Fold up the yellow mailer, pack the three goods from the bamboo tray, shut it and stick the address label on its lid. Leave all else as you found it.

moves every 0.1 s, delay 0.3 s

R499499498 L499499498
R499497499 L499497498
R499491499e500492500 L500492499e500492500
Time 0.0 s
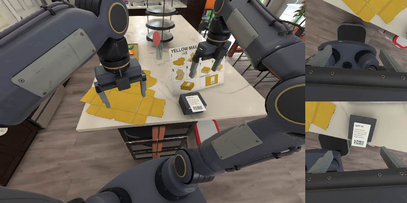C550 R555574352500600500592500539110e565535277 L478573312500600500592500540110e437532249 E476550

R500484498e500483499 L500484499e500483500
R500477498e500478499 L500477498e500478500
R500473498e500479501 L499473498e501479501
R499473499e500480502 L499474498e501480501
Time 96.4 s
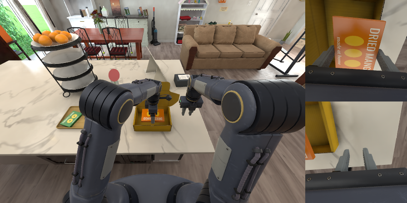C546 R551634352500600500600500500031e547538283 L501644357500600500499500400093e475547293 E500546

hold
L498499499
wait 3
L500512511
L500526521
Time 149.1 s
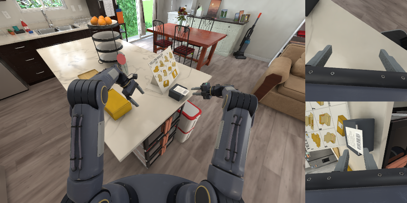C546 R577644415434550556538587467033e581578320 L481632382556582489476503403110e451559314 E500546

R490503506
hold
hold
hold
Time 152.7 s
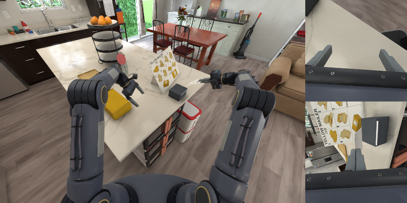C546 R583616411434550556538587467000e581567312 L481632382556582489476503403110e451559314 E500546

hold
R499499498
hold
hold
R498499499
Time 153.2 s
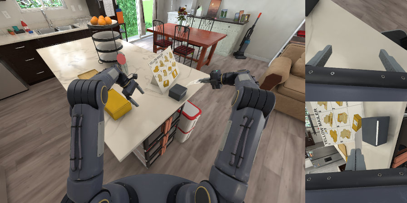C546 R582616411434550556538587467000e581567312 L481632382556582489476503403110e451559314 E500546

R496498501
R492497504500502500500
R487496507500505499500
R482494509500507499500
R476492510500508500500
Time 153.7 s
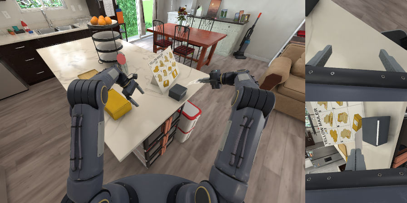C546 R581615412435550557537587467000e580566312 L481632382556582489476503403110e451559314 E500546

R472492511500509500500
R467492511500511500500
R465492510500512499500
R461493506500513499500
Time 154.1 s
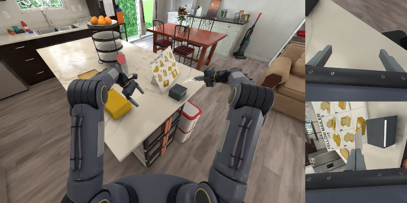C546 R573613416441550563534586463000e576562311 L481632382556582489476503403110e451559314 E500546

R459494502500514500500
R458496497500515500500
R457497492500515500500
R457499485499516500500
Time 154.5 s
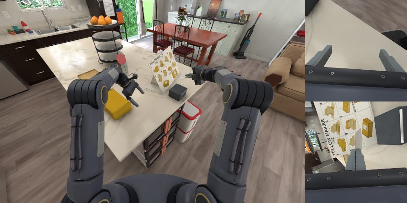C546 R556611420455551573527586457000e564553305 L481632382556582489476503403110e452559314 E500546

R459501478499516500500
R462503472500516499500
R466505466500515499500
R471507463499514500500
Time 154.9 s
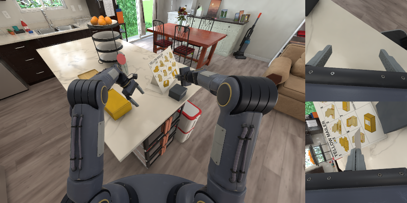C546 R538610415473551581516586451000e553545296 L481632382556582489476503403110e452559314 E500546

R478508461499513500500e499491483
R480509455499513500500e498492482
R484509449500514500500e493491478
R488508445500513500500
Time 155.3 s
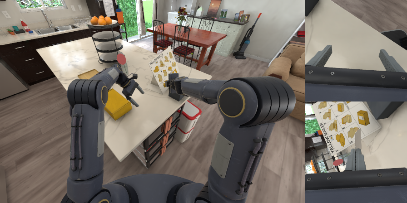C546 R525613400490552585506585448000e550540287 L481632382556582489476503403110e452559314 E500546

R494507444499513500500
R500506446499512500500
R505505449499510500500
R508503455499509500500
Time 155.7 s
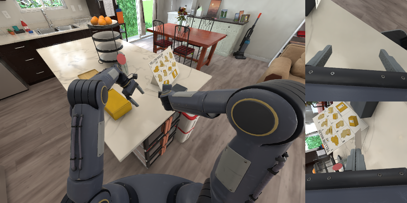C546 R520616381504552585497585448000e549536279 L481632382556582489476503403110e452559314 E500546

R508501463499507500500
R508500472500505500500
R507500481500504500500
R504500489
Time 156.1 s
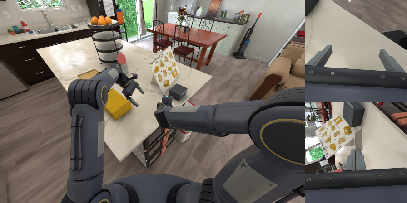C546 R521618361516553583490585448000e551534270 L481632382556582489476503403110e452559314 E500546

hold
hold
hold
hold
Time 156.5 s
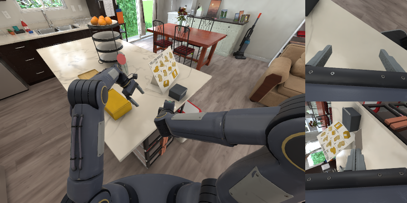C546 R524618354520553583487585449000e554533266 L481632382556582489476503403110e452559314 E500546

hold
R501500499
hold
R501499499
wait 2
B499501499
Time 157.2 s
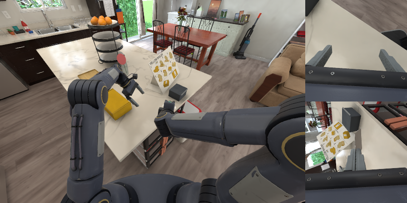C546 R524618354520553583487585449000e554533266 L481632382556582489476503403110e452559314 E500546

B496509495
B490521489
R497499498500500499500 B484534483
B479545478
B476552475
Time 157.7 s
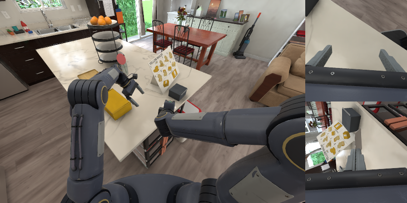C546 R524618354520553582487585449000e552533265 L481632382556582489476503403110e449559313 E500546

B475554473
B475554473
B477548475
B481539480
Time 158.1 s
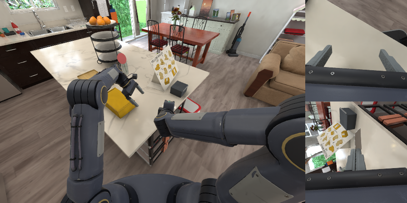C546 R524618354520553583488585449000e551533265 L481632382556582489476503403110e450559313 E500546

B487528486
B493516492
B498509496
B502514494
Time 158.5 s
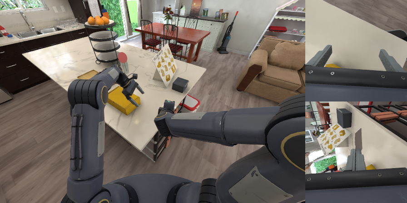C546 R524618354520553583488585449000e555533267 L481632383557582489476504403110e453559315 E500546

B504526488
B506539481
B507549477
B509558473
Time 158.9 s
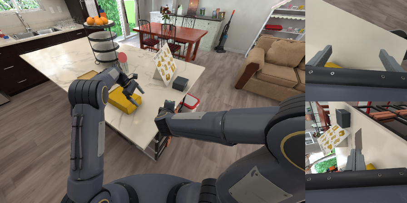C546 R524618354520553582487585448000e551533267 L481632383556582489476503403110e449559315 E500546

B510562471
B510562471
B510559472
B509554475
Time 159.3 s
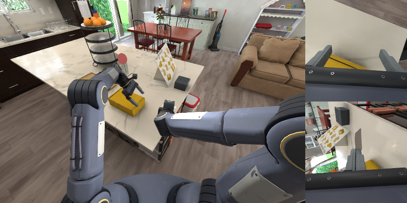C546 R524618354520553583488585449000e553533267 L481632382556582489476503403110e451559314 E500546

B507546478
B505534484
B503522490
B502510495
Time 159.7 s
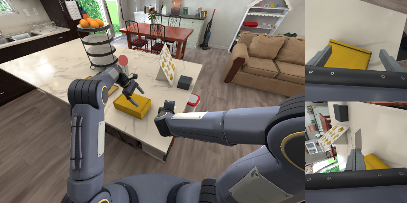C546 R524618354520553582488585449000e554533267 L481632382557582489476503403110e452559314 E500546

B503508495
B507517491
B513531485
B518542480
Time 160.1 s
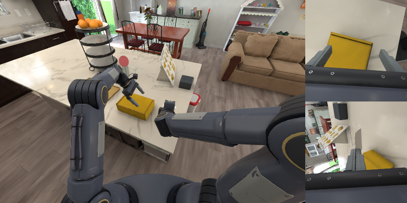C546 R525618354520553582488585449000e555533266 L482632382557582489476503403110e453559314 E500546

B521550476
B524555472
B525556471
B525556472
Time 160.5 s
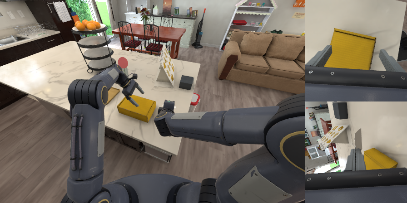C546 R524618354520553582488585448000e551533268 L481632383556582489476503403110e449559316 E500546

B524555473
B520547476
B516538480
B512528486
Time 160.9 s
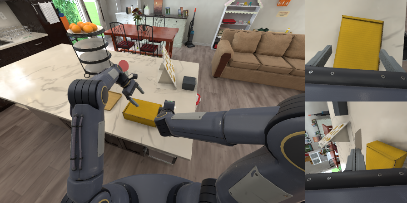C546 R524618354520553582488585449000e554533267 L481632382556582489476503403110e451559314 E500546

B507515493
hold
hold
hold
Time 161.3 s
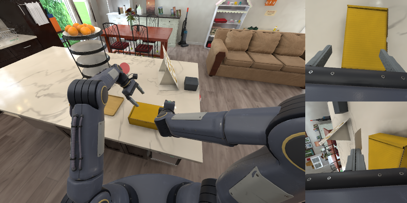C546 R524618354520553582488585448000e555533266 L482632382557582489476503403110e453559314 E500546

hold
hold
hold
hold
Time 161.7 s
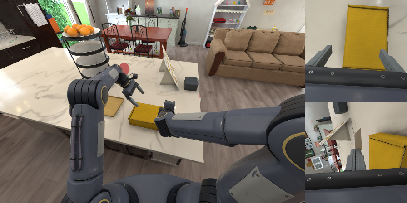C546 R524618354520553582488585449000e554533267 L481632382556582489476503403110e451559314 E500546

R483506504 L499502497500500500460
R466512509 L498505495500500500460
R458515511 L497506495500500500460
R460514510 L498505495
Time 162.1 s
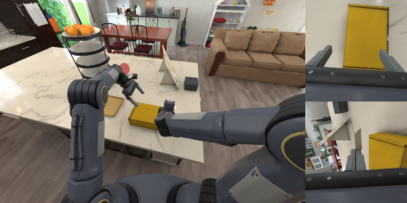C546 R524618354520553582488585448000e554533267 L481632382556582489476503403110e452559314 E500546

R465514508 L499504495500499500460
R470513508 L499504494500499500460
R476511507 L498504495500500500460
R482510505 L499505495500500501466
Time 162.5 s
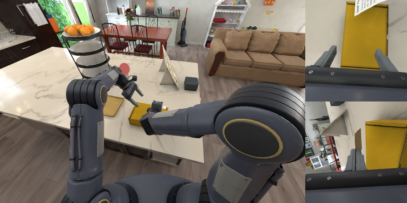C546 R508624359520553582488585448000e538536274 L480634381556582489476503403081e451558314 E500546

R490510503
R498510501
R501510500 L502500498
R501510499 L504500498
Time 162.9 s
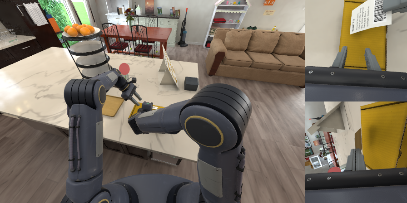C546 R497630362520553582488585448000e525541280 L480637379556582489477503403028e451558313 E500546

R501509498500499500500 L507501497
R500509497 L510502497
R500510495 L517503495
R499512493 L523505494
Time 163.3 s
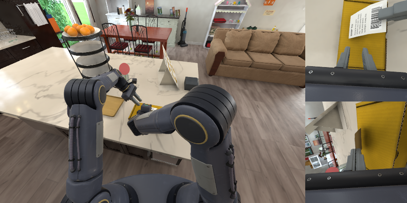C546 R497634363520553582488585448000e523542282 L480637379556582489477503403028e451557313 E500546

R499514492 L528508492
R499517493 L531510492
R500517494e484509502 L530513492e516503501
R500515495e486508502 L526514493e515504502
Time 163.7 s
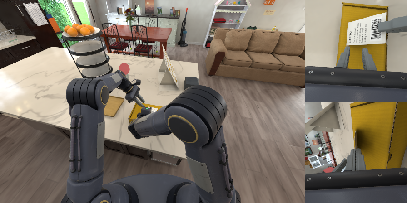C546 R496639361520553582488585448000e520544283 L487639377556582489477503403028e454557312 E500546

R500511496 L518516495e511506504
R500506498 L510516497e506507505
R500503499 L504515498e503507506
L501511499
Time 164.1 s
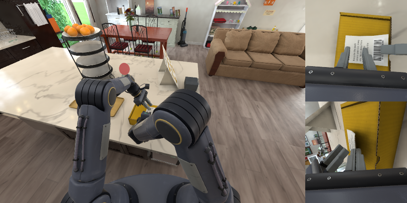C546 R496646359519553583488585448000e514548284 L500645374556582489477503403028e461558312 E500546

L500506499
hold
hold
R500498499501500500514 L500504499501500500500
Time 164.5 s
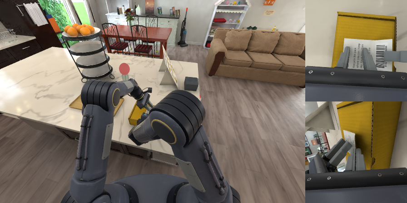C546 R496648359519553582488585448000e513548285 L501650374556582489477503403028e461560314 E500546

hold
hold
hold
R500499497
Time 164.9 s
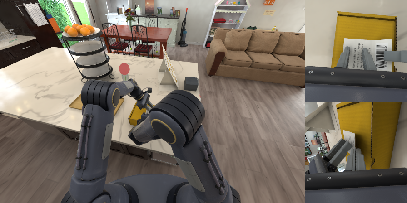C546 R496648359520553583488585448008e513548285 L501650374557582489477503403028e461560314 E500546

R500497493
R498496488
R497493484
R496489481 L500503499
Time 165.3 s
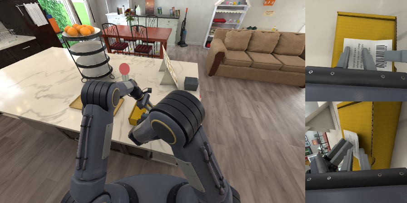C546 R496647358519553583488585449014e513548284 L501650374557582489477503403028e461560314 E500546

R496485481 L498498497
R499481482499501500500 L494493495
R509477480496500501500 L485493489
R521476479493500502500 L479499485
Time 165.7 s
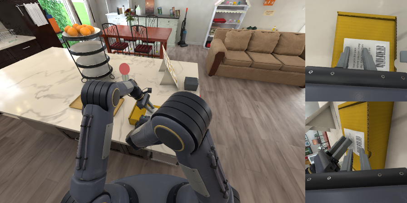C546 R494644352519553583488585449014e514546281 L501650374557582489477503403027e461560314 E500546

R531480482492500502500 L484506488
R534486486493500501500 L494509494
R524493491496501501500 L503501497
R509497496 L509493497
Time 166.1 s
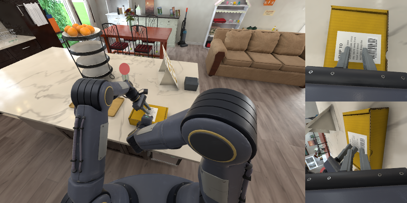C546 R501634343518560578486580442014e532537273 L494650369557582490477504403028e457556311 E500546

L524493494e514497495
L535498491e520499496
R501499499500500500500 L529506492
L512508496
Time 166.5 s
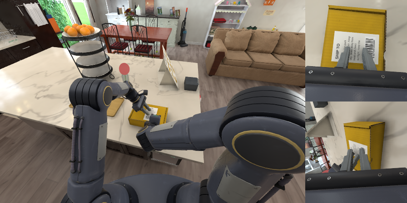C546 R507632341518563576485578439014e539535271 L496649368556582490477504403028e457556311 E500546

L500501497
L494493495
R500500499 L485493489
L478499485
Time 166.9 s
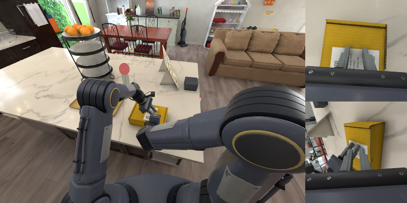C546 R507632341518563576485578439014e539535271 L506650366556582490477504403027e462556310 E500546

L483506488
L493509495
L499507499
L500503499
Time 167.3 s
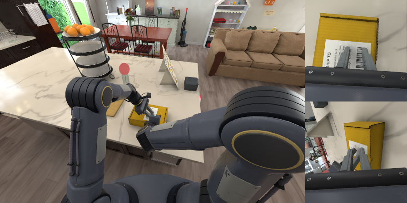C546 R507632341518563576485578439014e539535271 L499649362556582490477504403028e458552307 E500546

L500496499
L500488499
L500488499
hold
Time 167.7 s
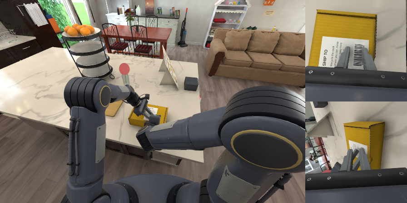C546 R507632341518563576485578439014e539535271 L498651361557582489477503403027e457553308 E500546

L501499499
hold
hold
hold
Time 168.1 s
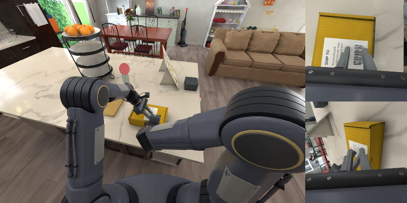C546 R507632341518563576485578439014e539535271 L498647361556582490477504403028e457551306 E500546

L501499499
hold
L501499499
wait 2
R506495498499500500540 L487482499499499502532e499492491
R513491498497500500540 L472466499499496504500e494485481
R516489498497500501540 L460465499498492509500
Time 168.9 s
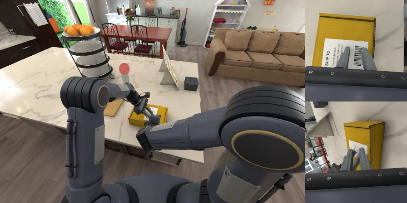C546 R507632341518563576485578439014e539535271 L499647361556582490477504403028e457551305 E500546

R515489498497500501540 L452476498496489513500
R515489498496500501538 L446481500496488515500
R515489498496500501500 L444483500496487516500e499492488
R515489498497500501500 L444484499496486516500e501494491
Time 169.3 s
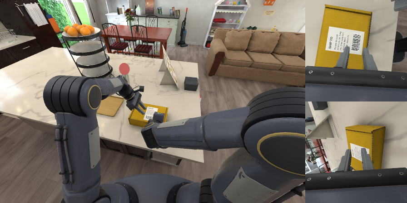C546 R512629341517566573485575436030e546534269 L486636361549587492485499401037e455546299 E500546

R515490498497500500500 L447484498496487515500e501497494
R509494498498500500500 L467490498497492510500
L487496499
hold
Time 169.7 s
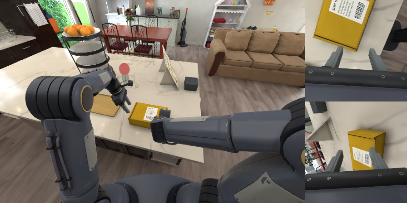C546 R519624340516570569484571432060e559533264 L460628361529596494507492401060e453542292 E500546

hold
hold
hold
hold
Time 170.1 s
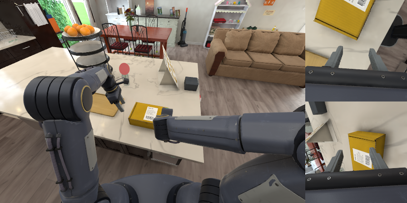C546 R519623340516571569484571431060e560533264 L457627361525597494510491401060e453542292 E500546

hold
hold
hold
hold
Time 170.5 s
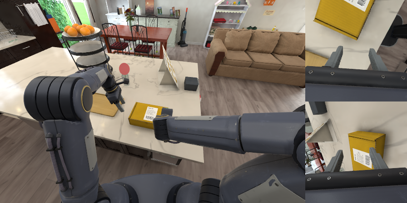C546 R519623340516571569484571431060e560533264 L457627361525597494510491401060e453542292 E500546

hold
hold
hold
hold
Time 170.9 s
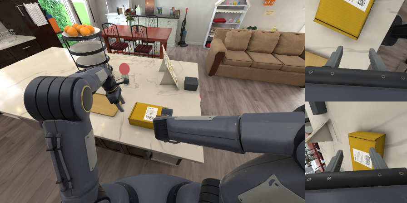C546 R519623340516571569484571431060e560533264 L457627361525597494510491401060e453542292 E500546

done
